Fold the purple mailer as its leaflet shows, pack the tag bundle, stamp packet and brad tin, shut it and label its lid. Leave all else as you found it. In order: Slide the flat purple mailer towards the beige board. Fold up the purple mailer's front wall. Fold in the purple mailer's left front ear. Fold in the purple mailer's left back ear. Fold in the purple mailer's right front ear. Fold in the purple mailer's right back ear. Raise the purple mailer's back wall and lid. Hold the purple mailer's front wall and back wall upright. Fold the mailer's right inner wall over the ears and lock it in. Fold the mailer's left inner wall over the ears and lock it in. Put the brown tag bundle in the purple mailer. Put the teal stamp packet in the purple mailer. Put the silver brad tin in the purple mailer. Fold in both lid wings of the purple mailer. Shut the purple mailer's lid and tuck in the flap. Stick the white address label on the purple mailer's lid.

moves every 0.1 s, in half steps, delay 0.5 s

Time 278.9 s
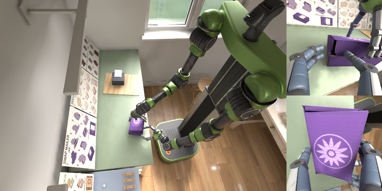C558 R515820390511599500599489500121t500430648i512569649m488569649e594746442 L529826365407528525523492597051t500534645i512466646m488466647e633747344

R490508501m500502499
Rt500499500
hold
Rm500496501
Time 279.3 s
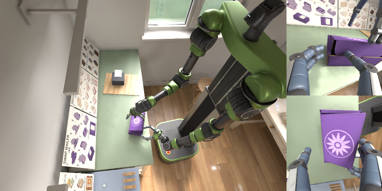C558 R509814390501600500600499500126t500427646i512572647m488572648e594746442 L529826365407528525523492597052t500535646i512466646m488466647e633747344

Rm500496502
R501506504501508502500m500495502 L504500499
R499510508501518502500 L510498499
R501518510500524503500 L519494497
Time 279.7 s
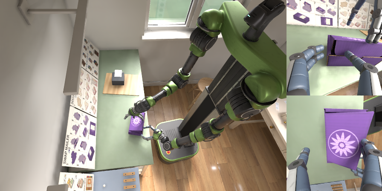C558 R507815390501600500600499500126t500425646i512575646m488576645e593745441 L529826365407528525523492597053t500536646i512466646m488466647e633747344

R501526507m500495502 L530488492
R503534503i500498501 L541476480
R504540502 L552464468
R503538500 L553454448
R503534503i500498501m500496502 L553446430
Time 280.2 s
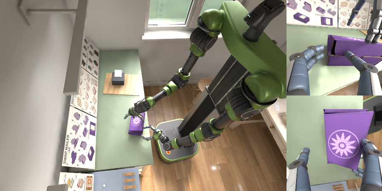C558 R507815391501600500600499496126t500425646i512575646m488575646e592745441 L529826365407528524523492597053t500536646i512466646m488466647e633747344

R501526502 L542454432
R501520502i500497501 L524470455
R501514502
R501510502m500497501 L503496495
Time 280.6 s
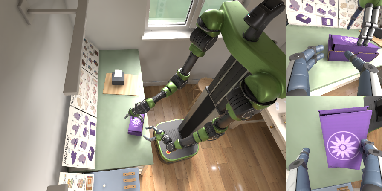C558 R507821391500600500599500489126t500425646i512574646m488574647e591745440 L536822361407528525523492597053t500536646i512466646m488466647e644746347

R501502502
R501490502
R501470502
R501446502i500499500m500498500
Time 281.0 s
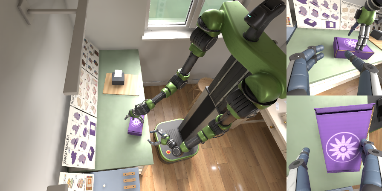C558 R507825391500600500599500489126t500425646i512574647m488573647e590745439 L542815351407528525523491597053t500536646i512466646m488466647e648745352

R501444502i500501500m500502499
R503460500m500503499
Rm500503499
Ri500501500
